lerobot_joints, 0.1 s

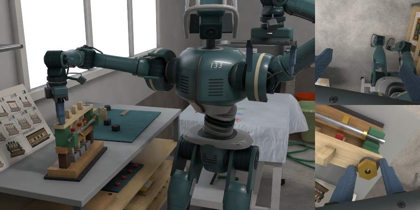R joints 112 61 -104 87 -80 96 -118, 484 -382 229, 0 0 -100, 59 80 0, 39. L joints -6 124 45 109 -43 107 -137, 299 297 419, 0 0 -100, 0 -100 0, 110. Torso joints 406. Base. Camera 1412 558 613, -83 -49 -26, -50 87 -2
{"right_j1.pos": 112.3, "right_j2.pos": 61.1, "right_j3.pos": -103.8, "right_j4.pos": 87.2, "right_j5.pos": -79.8, "right_j6.pos": 96.4, "right_j7.pos": -118.2, "right_grip.pos": 35, "left_j1.pos": -5.6, "left_j2.pos": 124.1, "left_j3.pos": 44.7, "left_j4.pos": 109.3, "left_j5.pos": -43.3, "left_j6.pos": 107.3, "left_j7.pos": -137.4, "left_grip.pos": 100, "t1.pos": 406.2, "forward.pos": 0.0, "left.pos": 0.0, "turn_left.pos": 0.0}

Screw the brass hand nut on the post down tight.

{"right_j1.pos": 111.0, "right_j2.pos": 61.2, "right_j3.pos": -102.0, "right_j4.pos": 87.2, "right_j5.pos": -80.4, "right_j6.pos": 97.0, "right_j7.pos": -140.3, "right_grip.pos": 15, "left_j1.pos": -5.6, "left_j2.pos": 124.1, "left_j3.pos": 44.7, "left_j4.pos": 109.3, "left_j5.pos": -43.3, "left_j6.pos": 107.3, "left_j7.pos": -137.4, "left_grip.pos": 100, "t1.pos": 406.2, "forward.pos": 0.0, "left.pos": 0.0, "turn_left.pos": 0.0}
